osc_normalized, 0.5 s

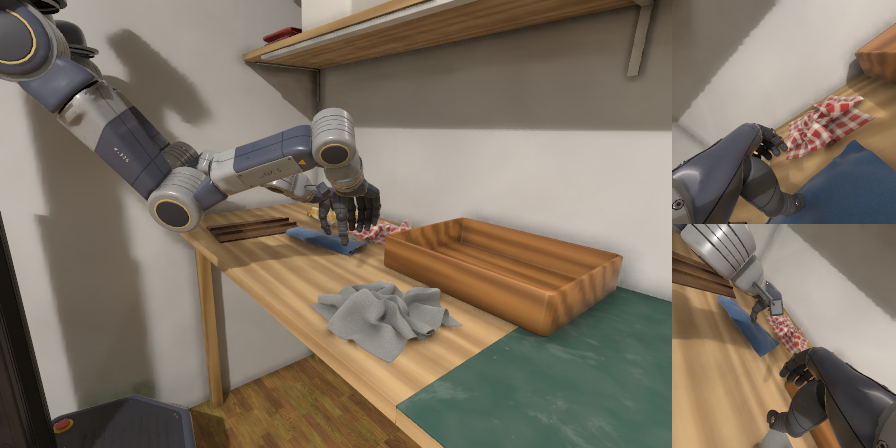R 570 -287 862, 11 10 -99, 72 68 14, 50, tips 15 14 124, 21 79 125, 4 79 125, -12 79 121, -27 81 109. L 670 -39 811, 38 15 -91, -85 -34 -41, 64, tips 16 -5 124, 21 -83 126, 4 -84 125, -13 -85 122, -28 -86 109. Base. Camera 226 -893 1070, 44 86 -27, 89 -46 1

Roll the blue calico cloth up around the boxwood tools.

[0.000, 0.000, 0.000, 0.000, 0.000, 0.000, -0.04, 0.000, 0.000, 0.000, 0.000, 0.000, 0.000, 0.000, 0.000, 0.000, 0.000, 0.000, 0.000, 0.000, 0.000, 0.000, -0.001, 0.011, 0.131, -0.006, 0.001, -0.008, -0.17, -0.006, -0.038, 0.005, 0.000, 0.014, 0.000, 0.000, 0.014, 0.000, 0.000, 0.014, 0.000, 0.000, 0.000, 0.000, 0.000, 0.000, 0.000]
